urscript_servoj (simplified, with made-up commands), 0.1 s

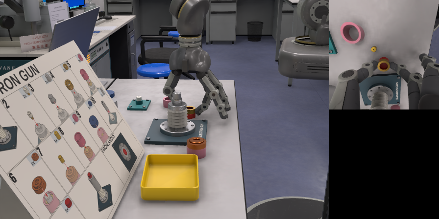R joints -8 38 50 113 -54 55 -117, 388 366 30, 0 0 -100, -100 -5 0, 30, tips 0 -29 176, 30 100 173, 0 24 178, -30 100 174. Torso joints 737. Camera 109 1430 427, 30 -89 -34, -95 -31 -2
servoj([-0.1430, 0.6630, 0.8648, 1.9794, -0.9503, 0.9645, -2.0450])
rq_move(205)
set_thumb([0.000, -0.029, 0.176])
set_index([0.030, 0.100, 0.173])
set_middle([0.000, 0.024, 0.178])
set_ring([-0.030, 0.100, 0.174])
set_torso([0.737])

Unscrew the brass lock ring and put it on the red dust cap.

servoj([-0.1375, 0.6547, 0.8723, 1.9783, -0.9439, 0.9737, -2.0540])
rq_move(195)
set_thumb([0.000, -0.032, 0.176])
set_middle([0.000, 0.028, 0.178])
